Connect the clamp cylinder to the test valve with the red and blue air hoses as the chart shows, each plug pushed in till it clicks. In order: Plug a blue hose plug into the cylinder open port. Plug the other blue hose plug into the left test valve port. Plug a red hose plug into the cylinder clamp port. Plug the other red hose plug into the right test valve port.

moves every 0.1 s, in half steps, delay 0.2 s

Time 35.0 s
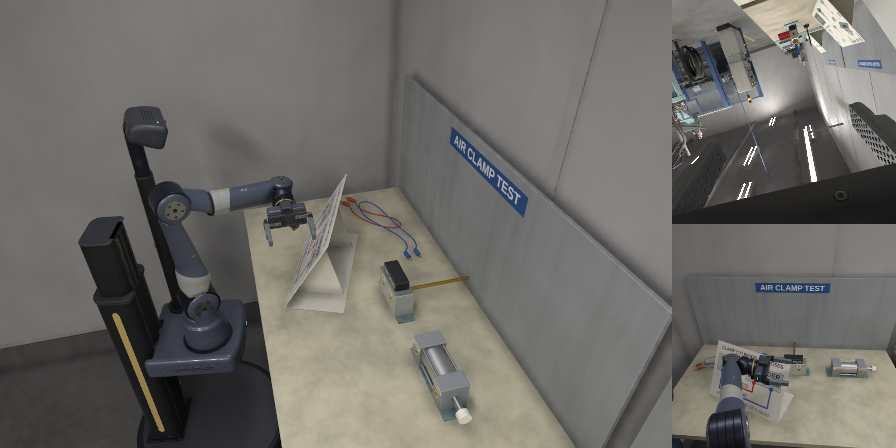C535 R465702520524512404597500524110e381677533

hold
R501498498
R501490498e500490500
R498480499e500480500
R498472499e500470500
R501466498e500464500
R501458498e500460500
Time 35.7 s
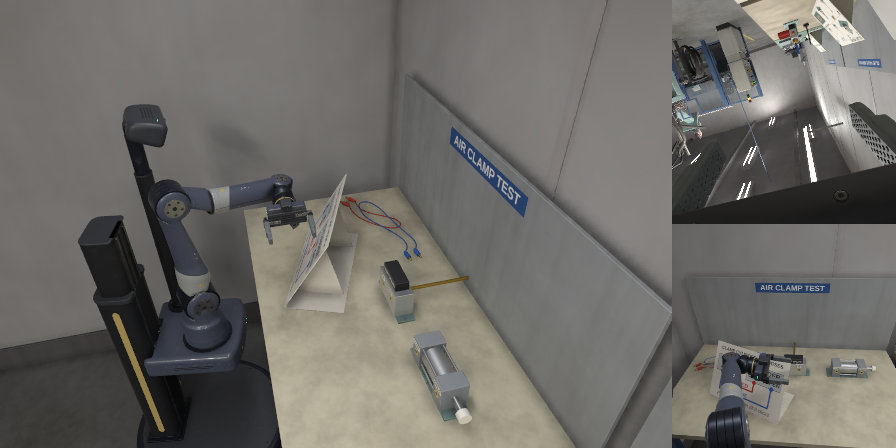C535 R465697520524512404597500524110e381673533

R499450497e498460499
R498450499e498460499
R500454500e500460500
R501460498e500460500
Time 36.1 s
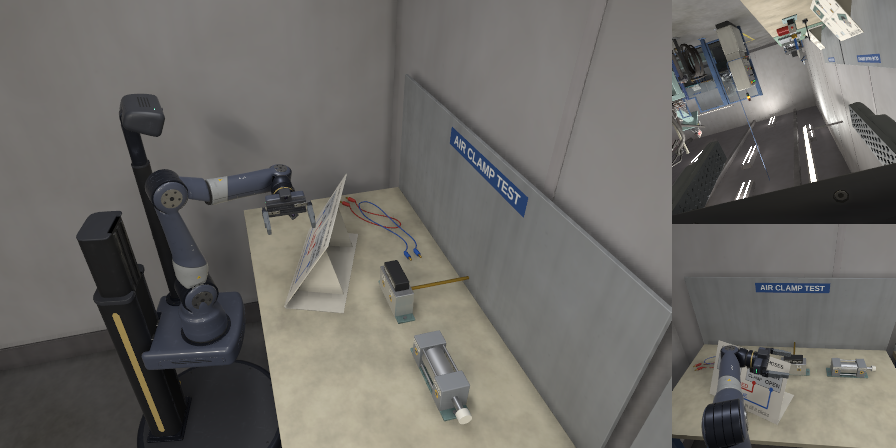C535 R465688520524512404597500524110e380664532

R499460497e500460500
R499462497e500460500
R500462500e500460500
R501462498e502460501
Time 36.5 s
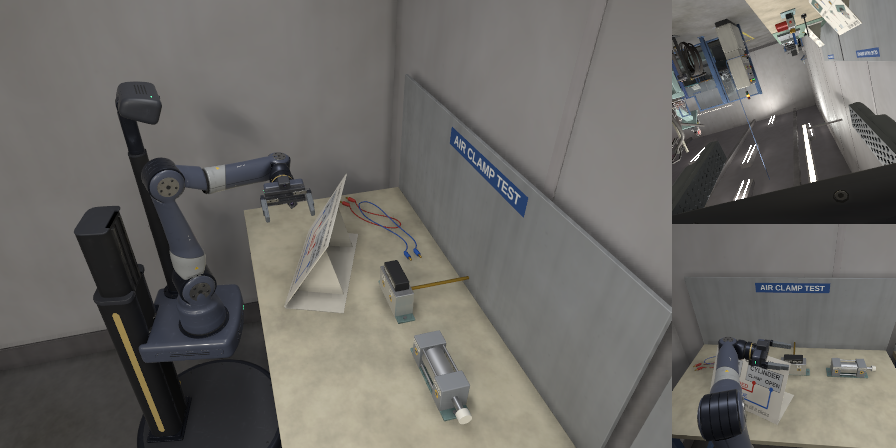C535 R465678520524512404597500524110e380656532

R501458498e500458500
R499460497e500458500
R498460499e500460500
R500460500e500460500
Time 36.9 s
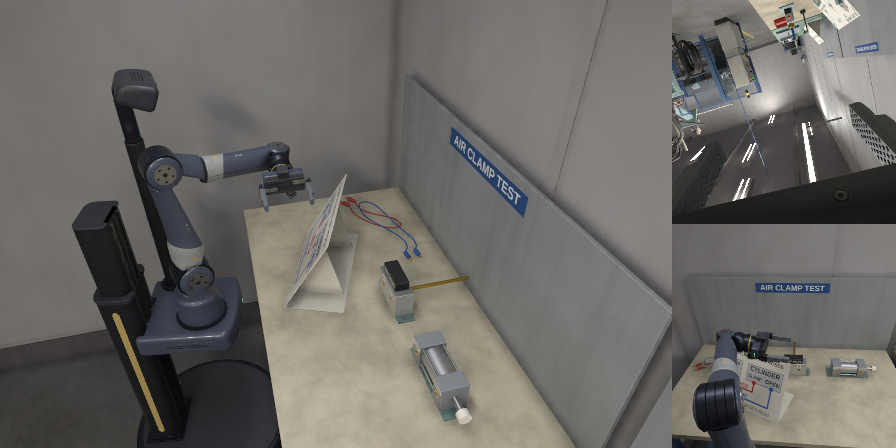C535 R465670520524512404597500524110e381646533

R501458498e500460500
R501460498e500460500
R499460497e500460500
R498460499e500460500
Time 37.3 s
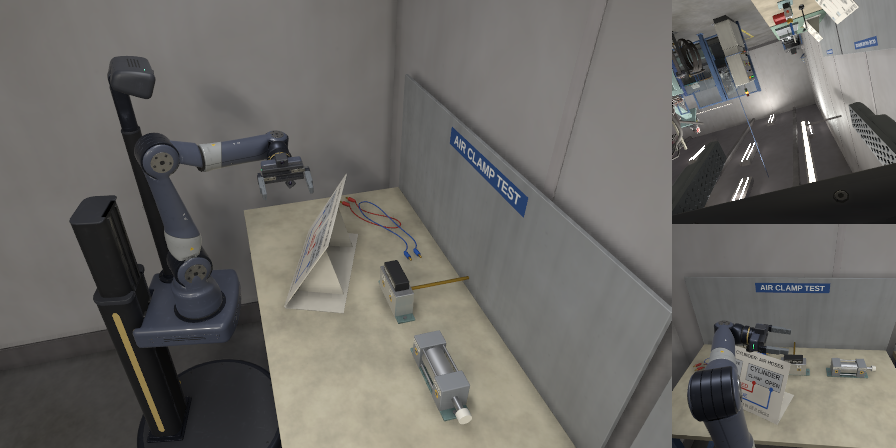C535 R465660520524512404597500524110e381638533

R499458497e500458500
R501458498e500458500
R501458498e500458500
R500460500e500458500
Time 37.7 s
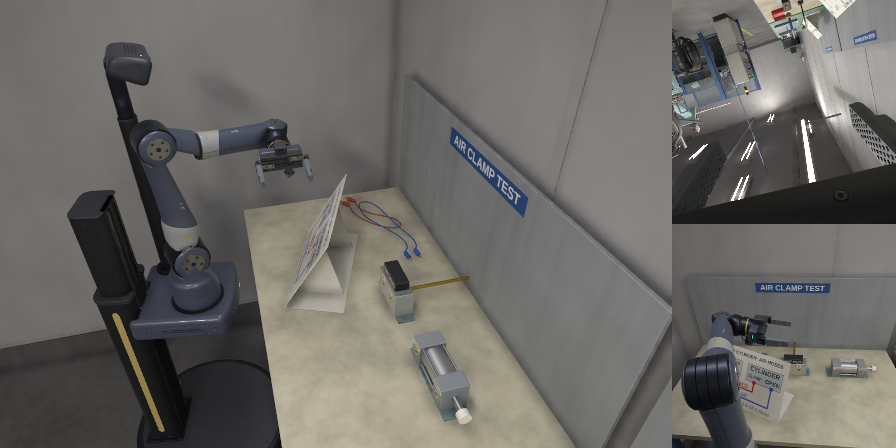C535 R465651520524512404597500524110e380628533

R498460499e500460500
R499458497e500460500
R501462498e500460500
R501468498e502458501
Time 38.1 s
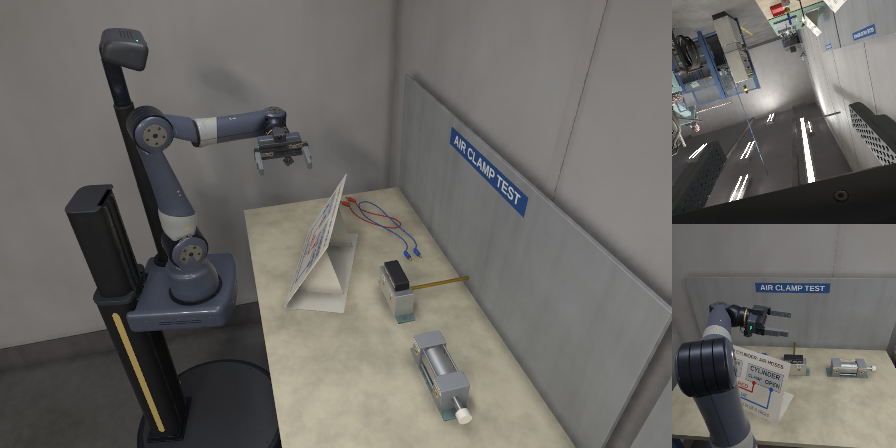C535 R465642520524512404597500524110e380620532

R501478498e502466501
R499486497e502480501
hold
hold
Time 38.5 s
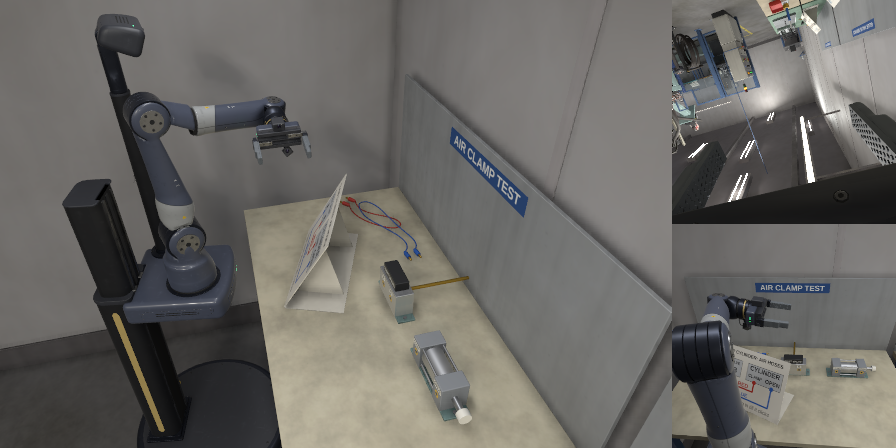C535 R465637520524512404597500524110e381612533

hold
B505503500
B515510500
B527519500
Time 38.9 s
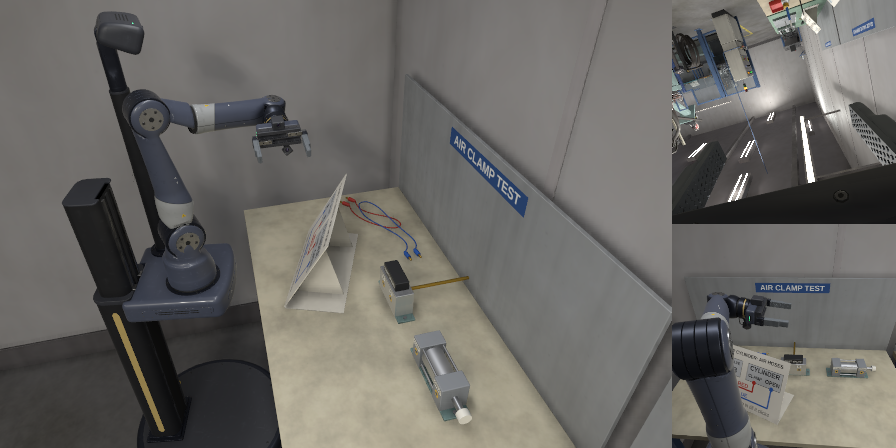C535 R466637520524512404597499524110e381612533

B538526500
B544529500
B545529500
B542528500
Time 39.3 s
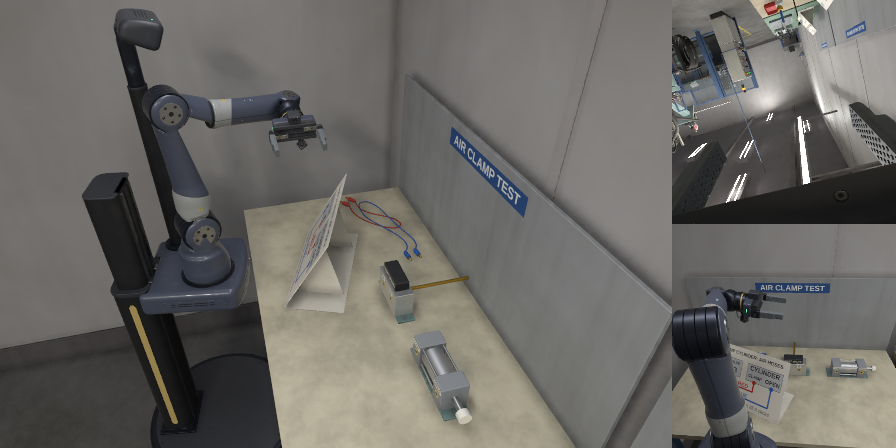C535 R481637532524512404597500524110e396612544

B533523500
B522515500
B510507500
R494498493
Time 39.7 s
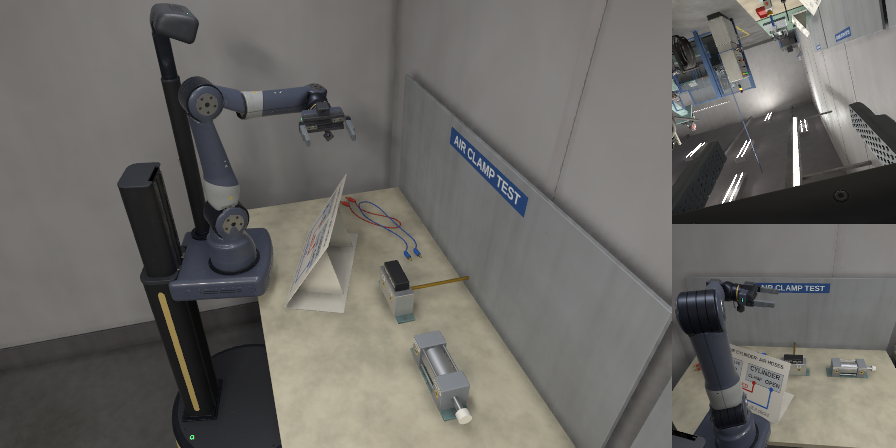C535 R495637544524512404597500524110e410612556

hold
hold
hold
E493500
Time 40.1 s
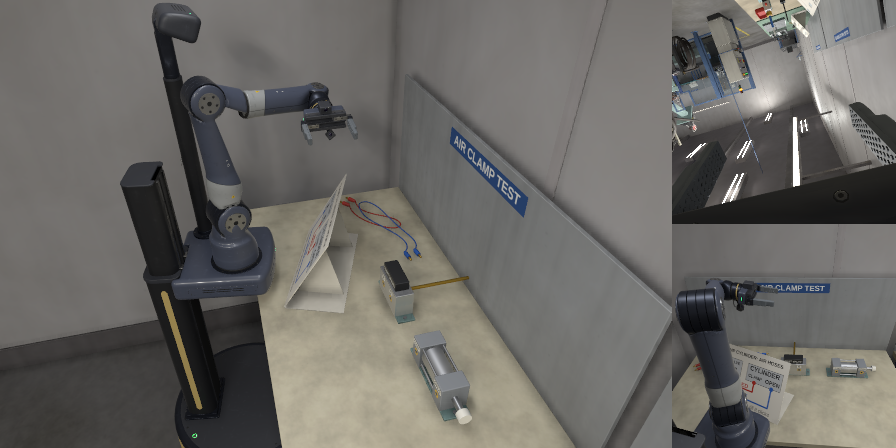C535 R495637543524512404597500524110e410612556

E470500
E439500
E414500
E407500
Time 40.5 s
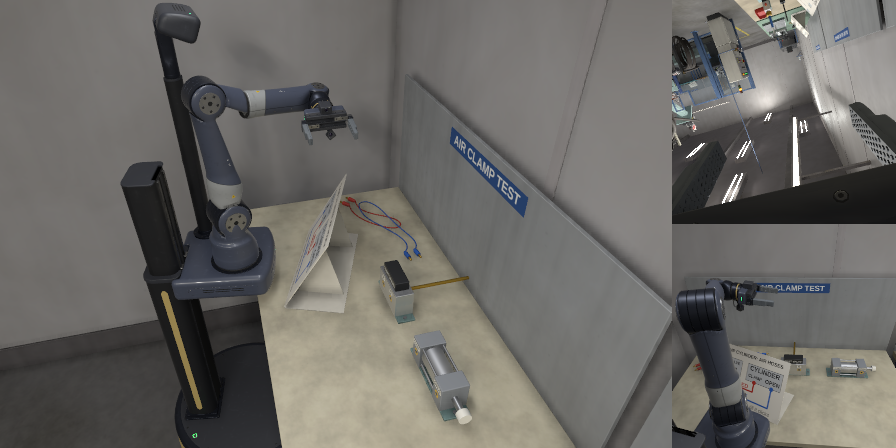C535 R495637543524512404597500524110e411612556

E422500
hold
hold
hold
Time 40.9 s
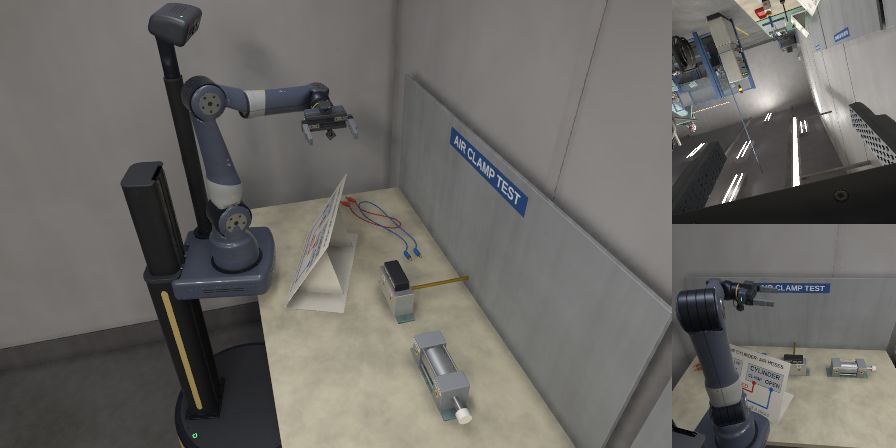C535 R495637543524512404597500524110e411612556

hold
hold
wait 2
R511520509502500498460
R523544520504502494460
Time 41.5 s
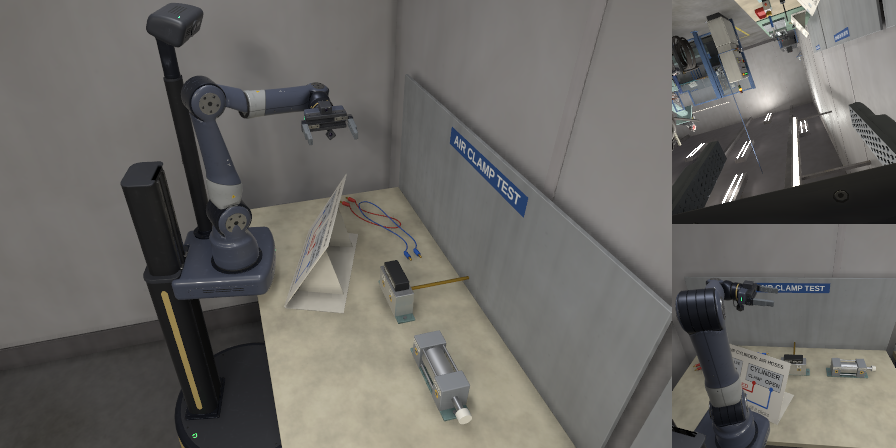C535 R495637543524512404597500524110e411612556

R538568533511504483460
R545584541520504471460
R545584543529508460460
R541580539535512451460
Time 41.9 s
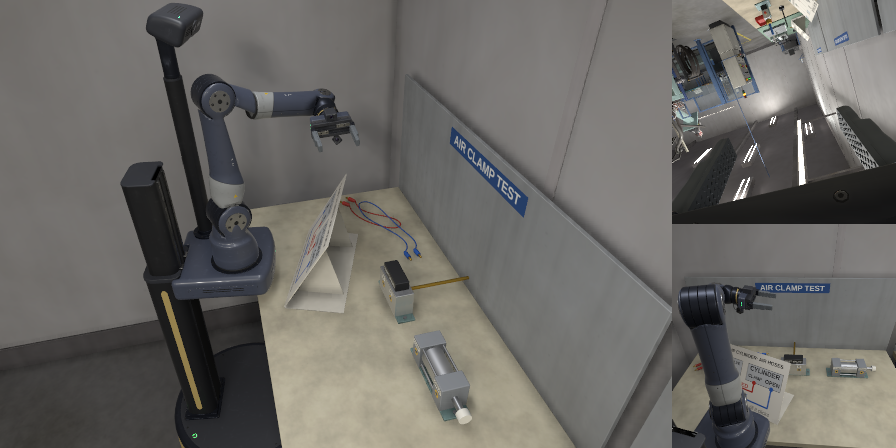C535 R501648549523516404597489522081e421613563

R537572536537514449463
R532566532537516449500
R530564530537520449500
R530562530535522451500
